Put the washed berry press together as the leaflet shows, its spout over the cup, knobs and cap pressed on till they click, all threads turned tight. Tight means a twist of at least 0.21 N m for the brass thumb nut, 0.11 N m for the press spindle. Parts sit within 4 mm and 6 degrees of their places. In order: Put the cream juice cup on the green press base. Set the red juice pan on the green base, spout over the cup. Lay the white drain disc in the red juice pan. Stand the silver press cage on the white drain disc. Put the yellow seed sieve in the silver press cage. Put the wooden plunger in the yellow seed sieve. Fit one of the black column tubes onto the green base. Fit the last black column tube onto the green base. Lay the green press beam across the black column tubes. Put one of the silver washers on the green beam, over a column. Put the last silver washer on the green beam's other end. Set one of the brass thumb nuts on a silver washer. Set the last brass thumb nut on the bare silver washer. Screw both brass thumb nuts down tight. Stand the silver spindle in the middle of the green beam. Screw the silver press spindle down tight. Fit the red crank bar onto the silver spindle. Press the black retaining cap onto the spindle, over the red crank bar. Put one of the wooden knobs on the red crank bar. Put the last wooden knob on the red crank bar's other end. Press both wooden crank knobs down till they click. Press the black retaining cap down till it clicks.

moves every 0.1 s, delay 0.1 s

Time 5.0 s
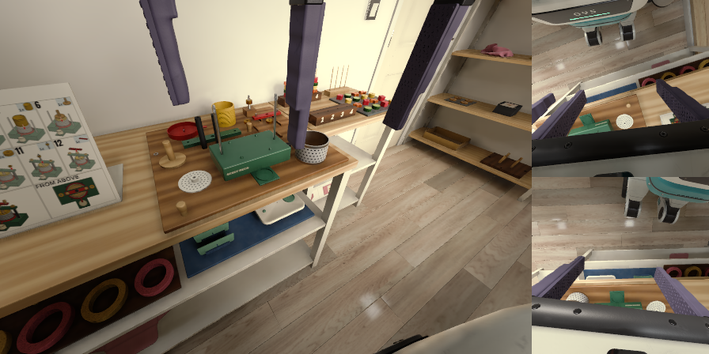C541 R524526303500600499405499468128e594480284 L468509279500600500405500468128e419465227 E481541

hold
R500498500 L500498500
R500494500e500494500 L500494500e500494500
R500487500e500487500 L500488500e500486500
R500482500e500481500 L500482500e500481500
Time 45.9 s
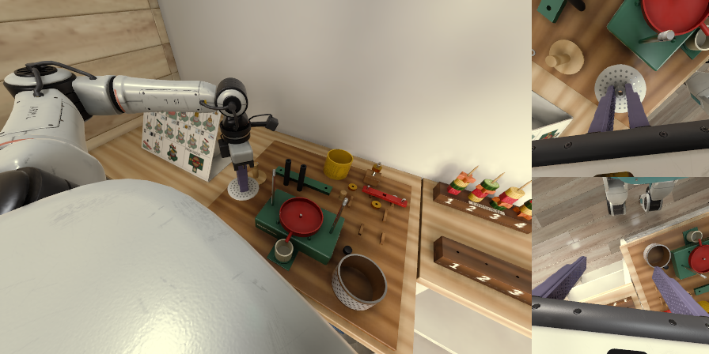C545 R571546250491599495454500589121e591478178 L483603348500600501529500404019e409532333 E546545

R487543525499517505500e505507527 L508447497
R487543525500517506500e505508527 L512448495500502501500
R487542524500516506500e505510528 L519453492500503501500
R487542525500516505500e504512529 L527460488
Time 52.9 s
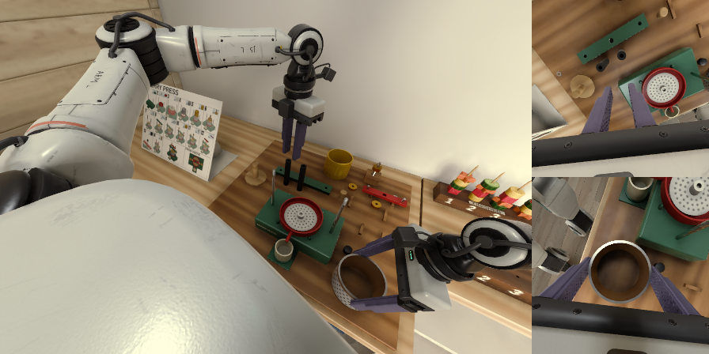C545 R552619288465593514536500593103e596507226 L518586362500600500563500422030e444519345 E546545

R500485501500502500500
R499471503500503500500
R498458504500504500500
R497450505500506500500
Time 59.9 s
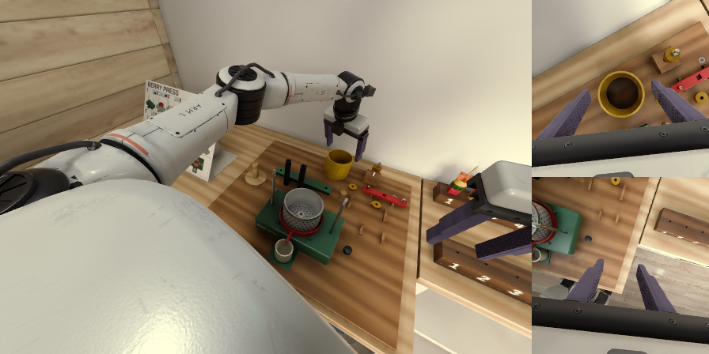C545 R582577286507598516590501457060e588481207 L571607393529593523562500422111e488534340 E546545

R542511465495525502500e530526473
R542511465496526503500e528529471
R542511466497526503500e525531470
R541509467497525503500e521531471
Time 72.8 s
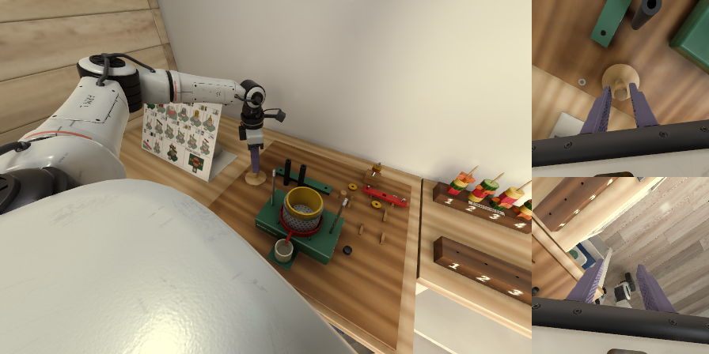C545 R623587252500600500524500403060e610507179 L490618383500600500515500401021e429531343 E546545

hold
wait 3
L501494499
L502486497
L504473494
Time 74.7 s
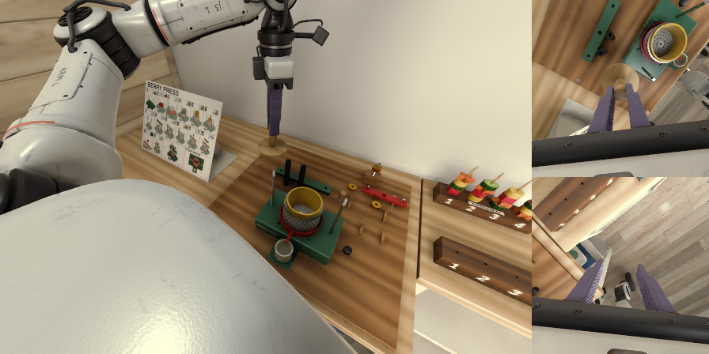C545 R623587252500600500524500403060e610507179 L507563357500600500515500401021e437513342 E546545

L527494459e521484499
L527505459
L525516462
L519528471
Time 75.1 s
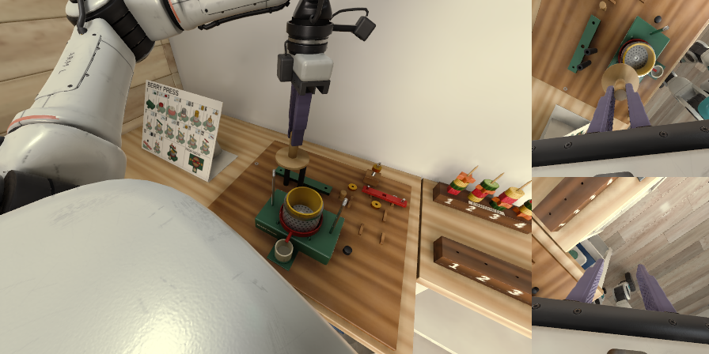C545 R623587252500600500524500403060e610507179 L519563339500600501515501401021e446508343 E546545

L513537480
L509536488
L505529492
L503520495
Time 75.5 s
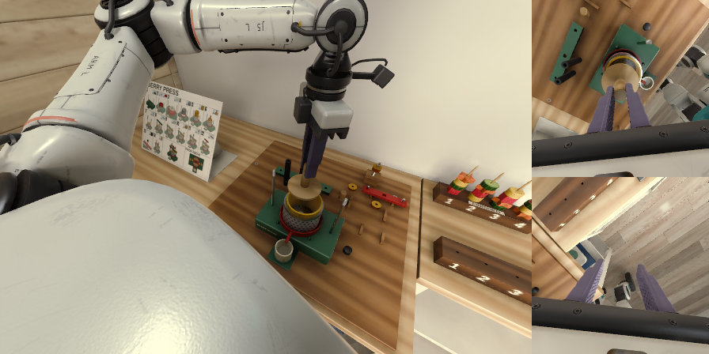C545 R623587252500600500524500403060e610507179 L524577330500600500515500401021e451513344 E546545

L501512498
L500505500
hold
hold
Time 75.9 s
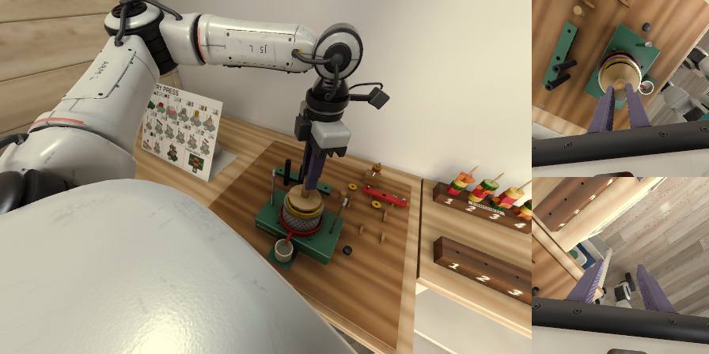C545 R623587252500600500524500403060e610507179 L525582329500600500515500401021e451514345 E546545

hold
L501501500
L501503500
L501504500
L501504500
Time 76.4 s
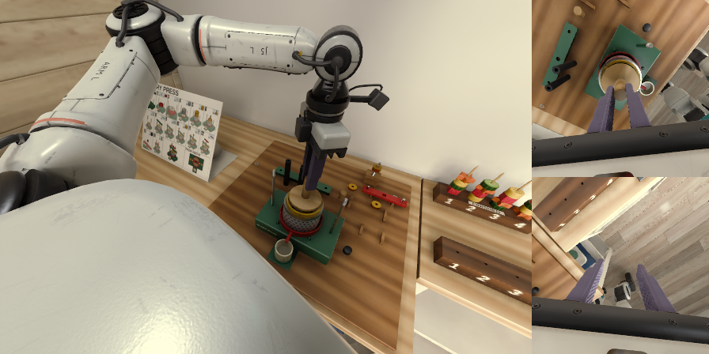C545 R623587252500600500524500403060e610507179 L525583329500600500515500401021e451515345 E546545

L500504500
L500504500
L500504500
L500504500
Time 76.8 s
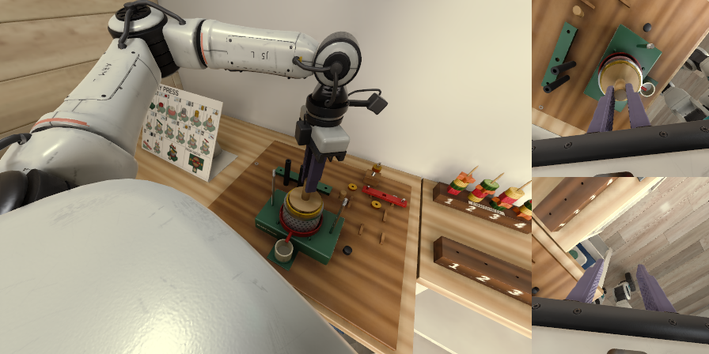C545 R623587252500600500524500403060e610507179 L525585329500600500515500401021e452515345 E546545

L500504500
hold
hold
hold
L500504500
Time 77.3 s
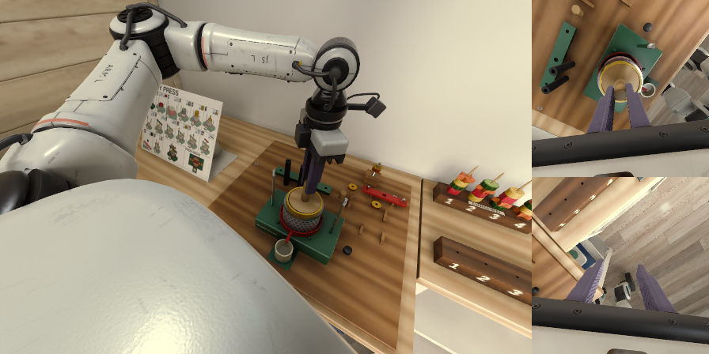C545 R623587252500600500524500403060e610507179 L525586329500600500515500401021e452516345 E546545

L500511500e502500500
L500519500
L500524500
L500524500
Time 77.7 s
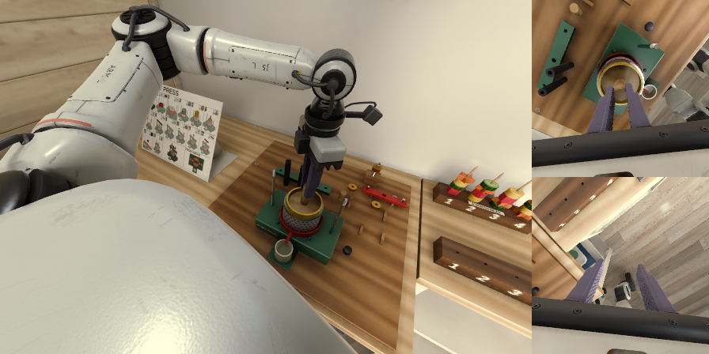C545 R623587252500600500524500403060e610507179 L525592330500600500515500401021e452518346 E546545

L500520500
L500514500
L500509500
hold
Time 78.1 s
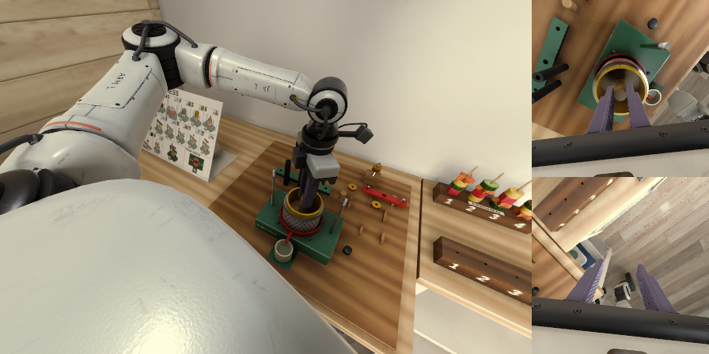C545 R623587252500600500524500403060e610507179 L525600330500600500515500401021e453521346 E546545

hold
hold
L500501500500500500511
hold
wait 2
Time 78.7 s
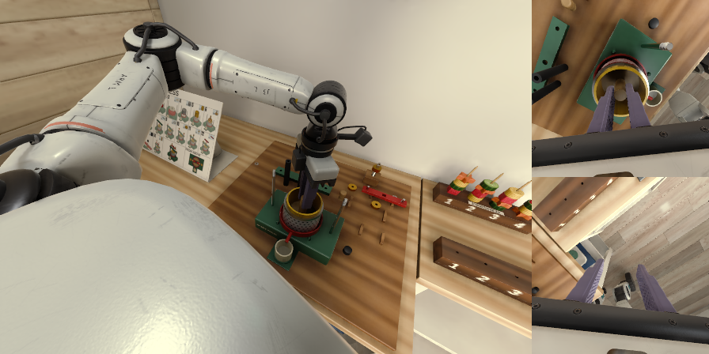C545 R623587252500600500524500403060e610507179 L525601330500600500515500401021e453521346 E546545

hold
hold
L500496500
L500490500
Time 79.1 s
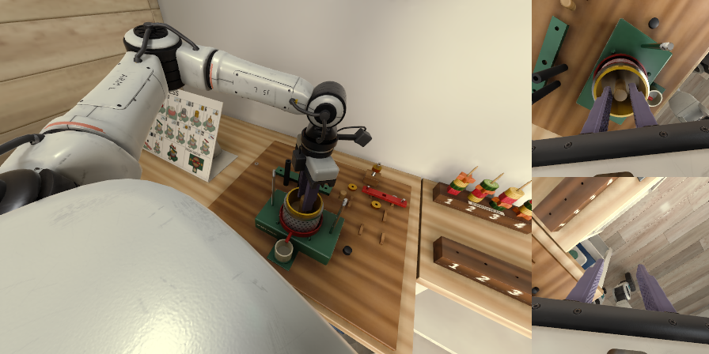C545 R623587252500600500524500403060e610507179 L525601330500600500515500401032e453521346 E546545

L500485500500501500500
L500481500500502500500
L499482508500502500505
L497488521500502501500
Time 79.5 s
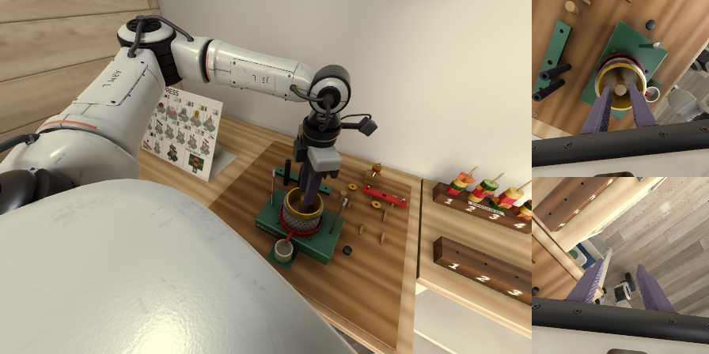C545 R623587252500600500524500403060e610507179 L525593331500600500512500401032e451518346 E546545

L495494533500503501500
L494497543500504500500
L493499549500504500500e491503500
L492502550500505500500e495502500
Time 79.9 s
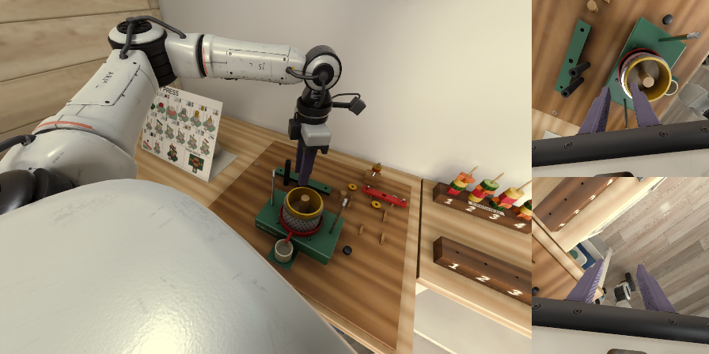C545 R623587252500600500524500403060e610507179 L523591349500600500507500400037e448520346 E546545

L493505549501505500500e497503500
L493510546501504500500
L494513540501504500500
L496515531501503500500
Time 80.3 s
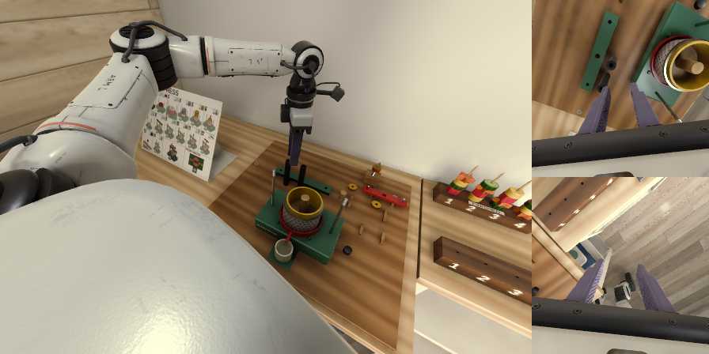C545 R623587252500600500524500403060e610507179 L519595369500600499500499400037e448522346 E546545

L498514521501502500500
L499510511
L500506505501501500500
hold
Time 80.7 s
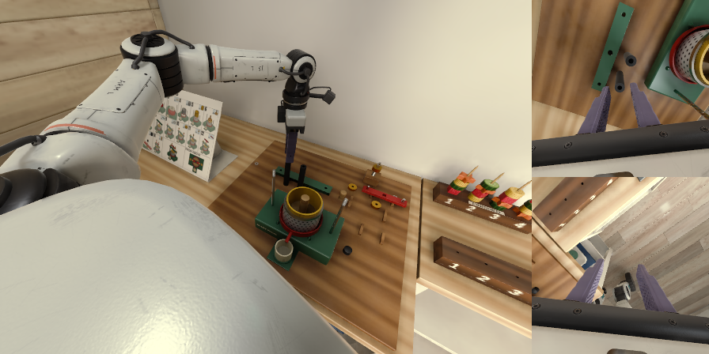C545 R623587252500600500524500403060e610507179 L519600375500600500498500400037e450524347 E546545

hold
hold
L500506500
L500513500
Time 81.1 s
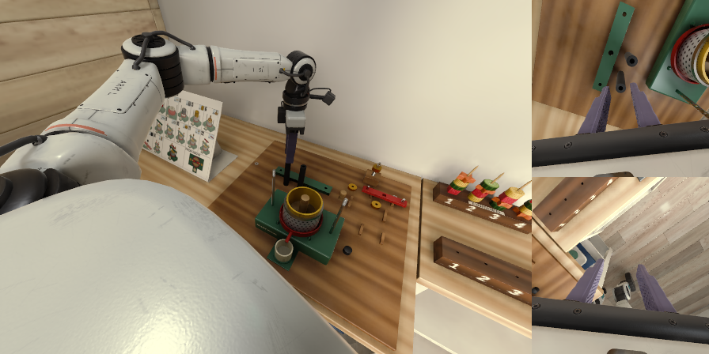C545 R623587252500600500524500403060e610507179 L519601376500600500498500400037e450525347 E546545

L500520500
L500524500
L499526500
L500525500
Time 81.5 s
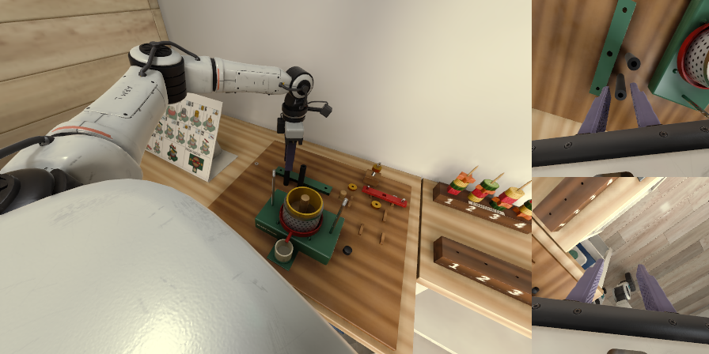C545 R623587252500600500524500403060e610507179 L519609375500600500498500400037e451527347 E546545

L500519500
L500512500
L500505500
hold
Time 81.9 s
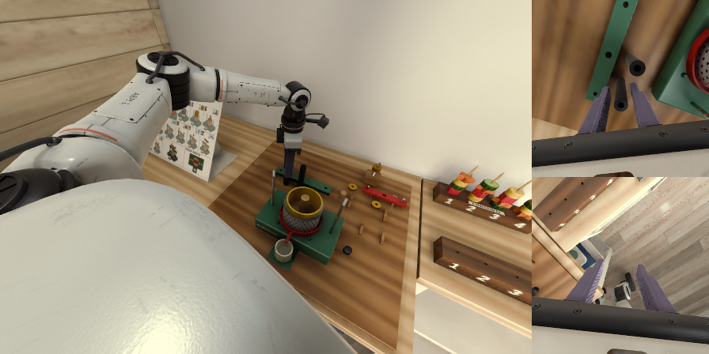C545 R623587252500600500524500403060e610507179 L519617375500600500498500400037e452531347 E546545

hold
L500500500500500500471
hold
hold
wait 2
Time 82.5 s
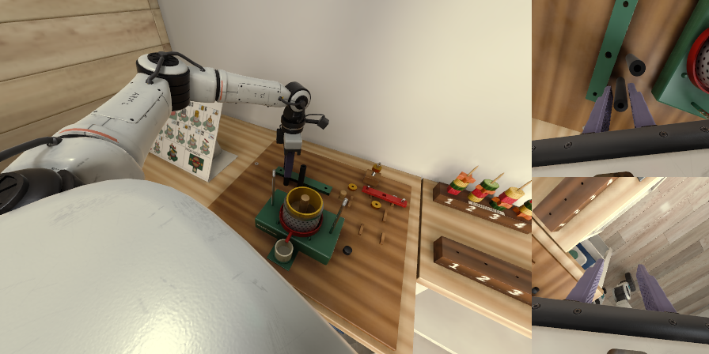C545 R623587252500600500524500403060e610507179 L519617375500600500498500400019e452531347 E546545

hold
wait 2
L500496500
L500492500
L500486500
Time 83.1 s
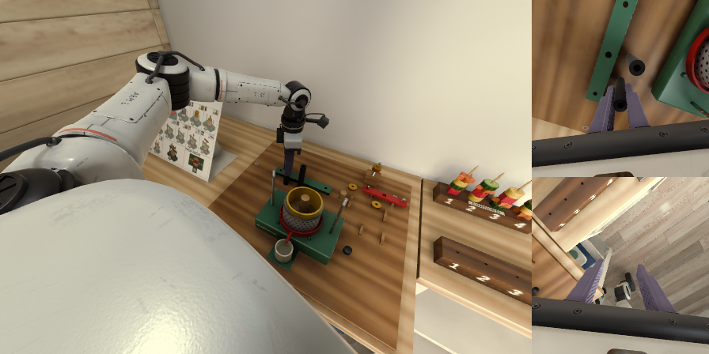C545 R623587252500600500524500403060e610507179 L519615375500600500498500400018e451530347 E546545

L500478500
L502465497e496483498
L503454493
L504448491
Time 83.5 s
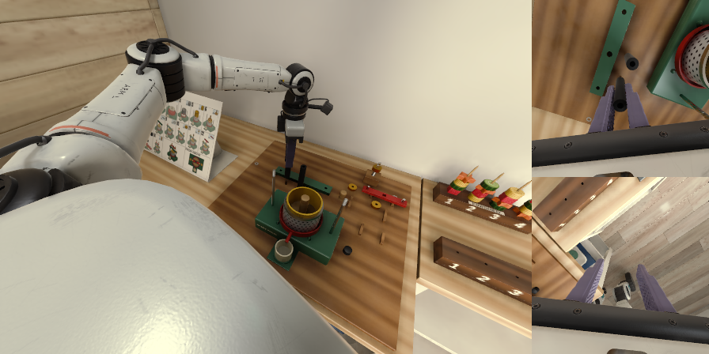C545 R623587252500600500524500403060e610507179 L519600374500600501498501400018e450524346 E546545

L504448490
L506449486
L509452480
L513458471
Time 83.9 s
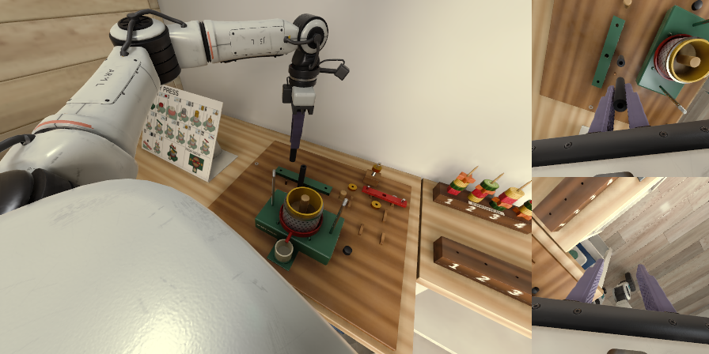C545 R623587252500600500524500403060e610507179 L522578368500600501498501400018e450516345 E546545

L517466463e510481495
L519476457e513483495
L521483453e515486495
L522489452e518488495
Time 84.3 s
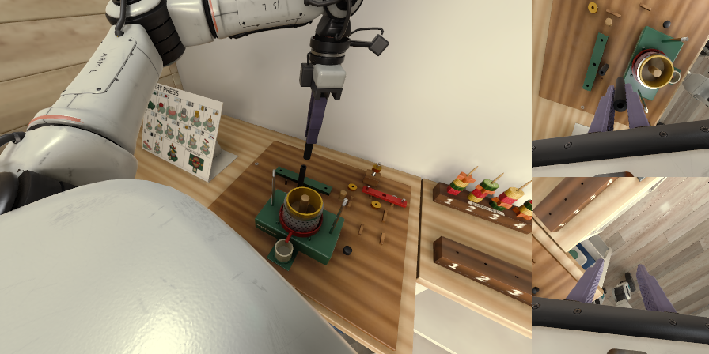C545 R623587252500600500524500403060e610507179 L530566349500600501498501400018e456509343 E546545

L522493451e520488494
L521495451
L521495453
L518498460
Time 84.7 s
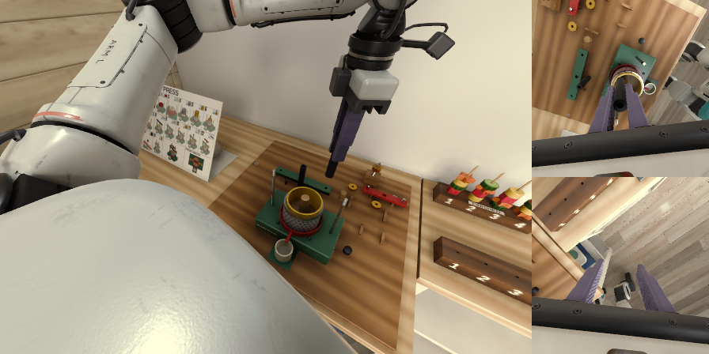C545 R623587252500600500524500403060e610507179 L540563327499600501498501400018e467503340 E546545

L514501469
L509504481
L504506491
L501505497
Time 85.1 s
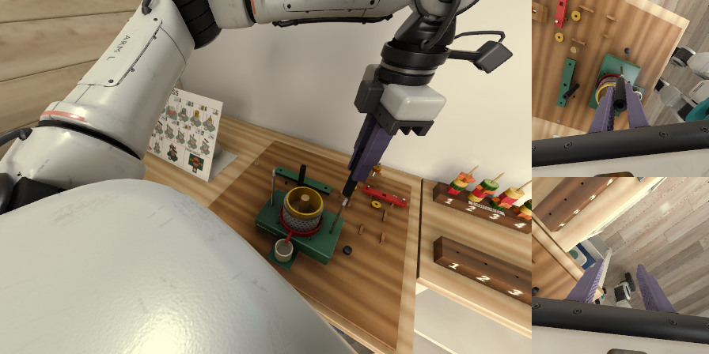C545 R623587252500600500524500403060e610507179 L544564318499600500498500400018e472503338 E546545

hold
L500500500
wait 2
L501502501
L501504501
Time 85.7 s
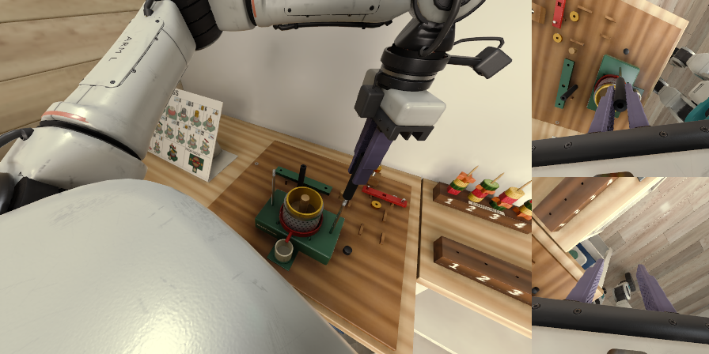C545 R623587252500600500524500403060e610507179 L544565318500600500498500400018e472503338 E546545

L500506500
L500506500
L500505500
L500505500
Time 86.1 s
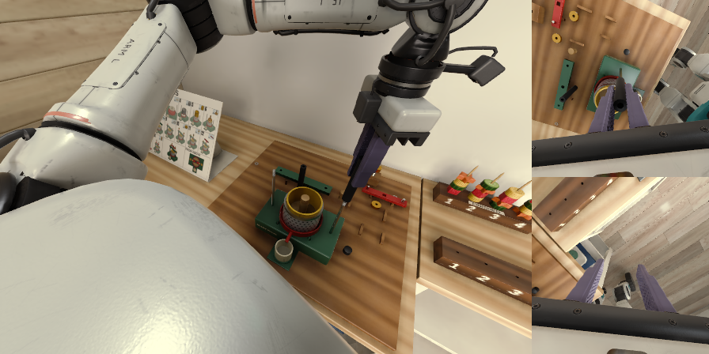C545 R623587252500600500524500403060e610507179 L544567318500600500498500400018e473504339 E546545

L500506500
L500505500
L500505500
L500505500
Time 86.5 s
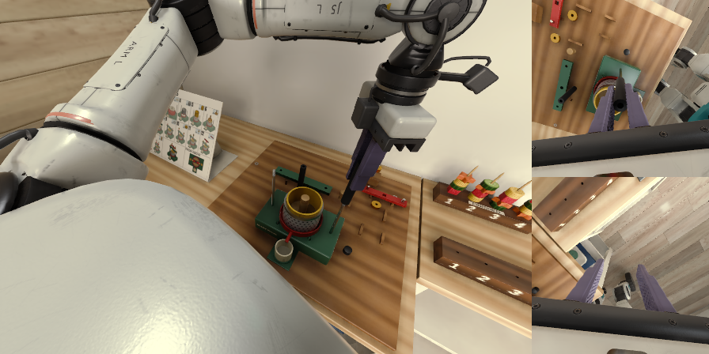C545 R623587252500600500524500403060e610507179 L544570318500600500498500400018e473505339 E546545

L500505500
L500505500
L500506500
L500505500
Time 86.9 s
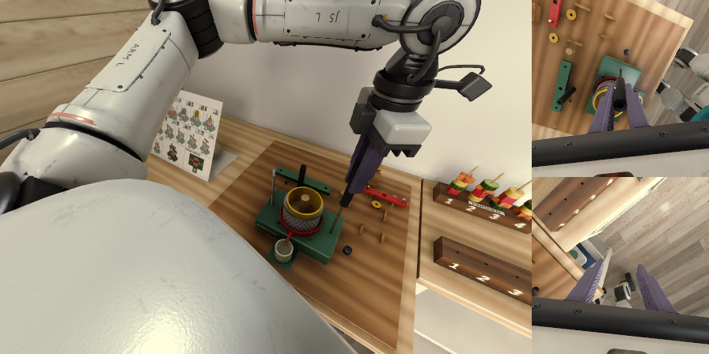C545 R623587252500600500524500403060e610507179 L544572318500600500498500400018e473506339 E546545

L500500500
hold
hold
hold
hold
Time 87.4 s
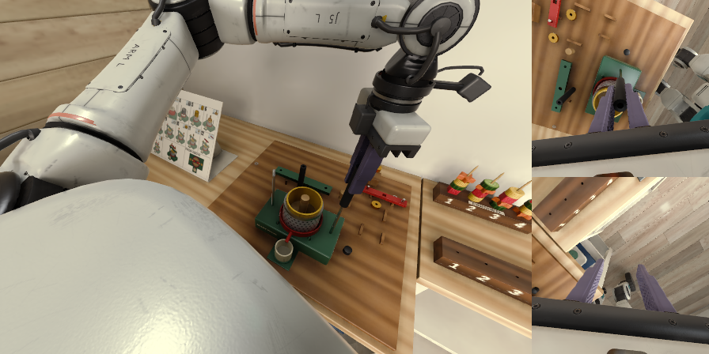C545 R623587252500600500524500403060e610507179 L544572318500600500498500400018e473506339 E546545

hold
hold
L501501500
L502502500
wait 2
L500502501
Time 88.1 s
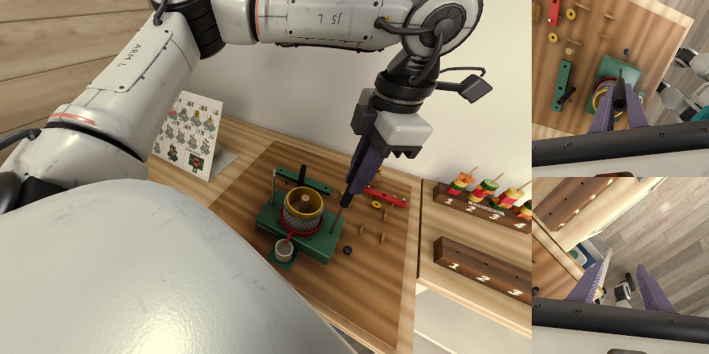C545 R623587252500600500524500403060e610507179 L545572318499600501498501400018e474506339 E546545

L499502501
L498502501500500499500
L498502500
L499502500
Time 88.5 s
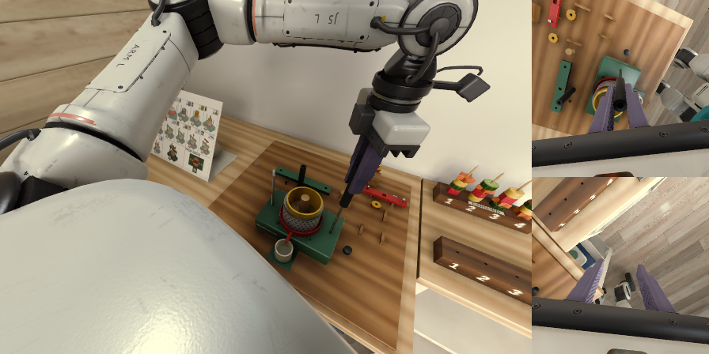C545 R623587252500600500524500403060e610507179 L544572318501600500498500400018e472506340 E546545

L500502500
L501500501
hold
hold
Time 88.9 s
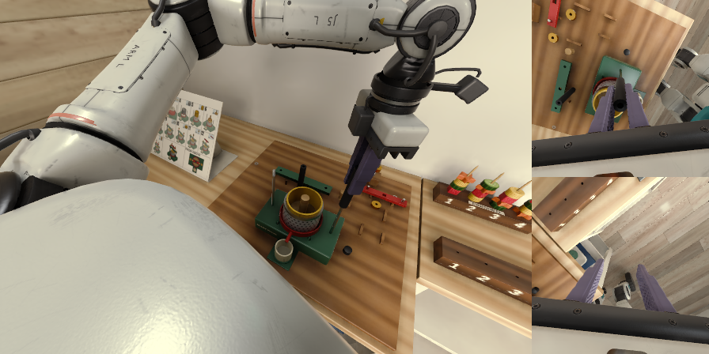C545 R623587252500600500524500403060e610507179 L544573318500600500498500400018e472506340 E546545

L501507500
L501516500
L500528500
L500539501
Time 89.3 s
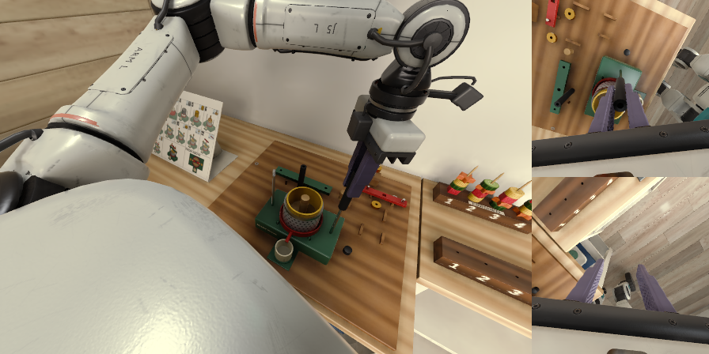C545 R623587252500600500524500403060e610507179 L544578318500600500498500400018e473509341 E546545

L500544501
L500544500
L500537500
L500529500e502511502
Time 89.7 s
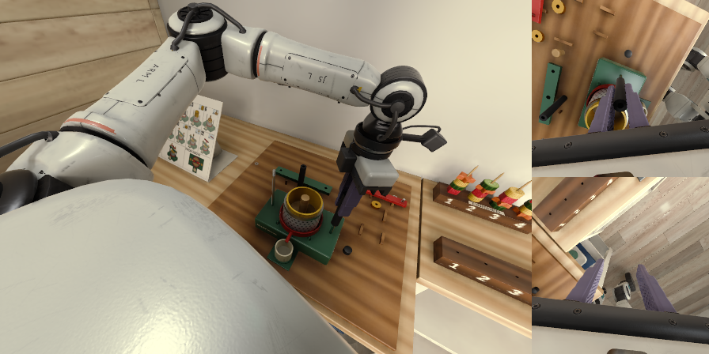C545 R623587252500600500524500403060e610507179 L544597318500600500498500400018e475518343 E546545

L500520500e502507501
L500512500e500504501
L500505500e501501500
hold
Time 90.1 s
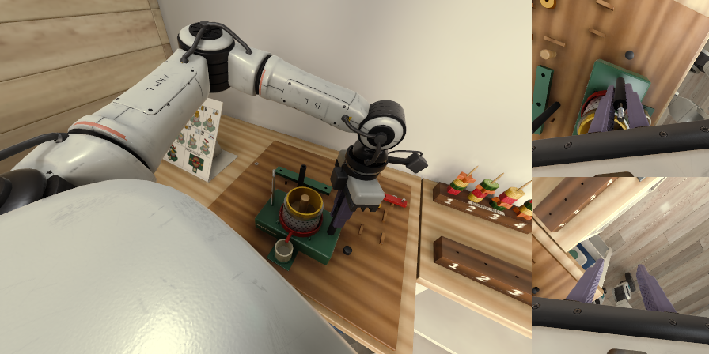C545 R623587252500600500524500403060e610507179 L544604318500600500498500400018e475520343 E546545

hold
hold
L500501500500500500512
hold
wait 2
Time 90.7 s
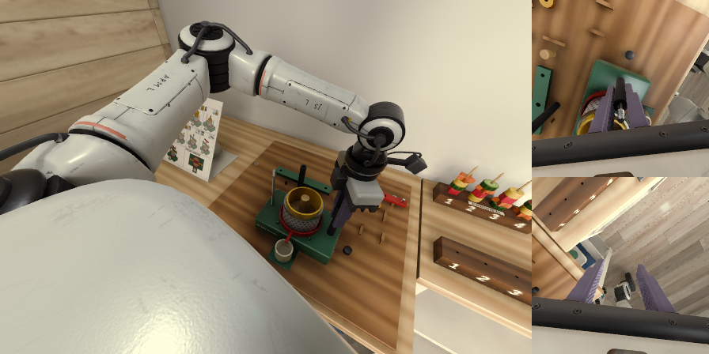C545 R623587252500600500524500403060e610507179 L544605318500600500498500400030e476520343 E546545

L500496500
L500489500
L500478500500500500507
L500465500
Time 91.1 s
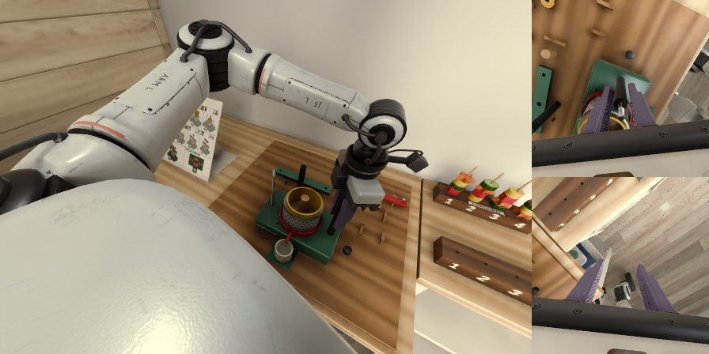C545 R623587252500600500524500403060e610507179 L544601318500600500498500400037e475518343 E546545

L500456500
L500454500
L499460504
L497470512
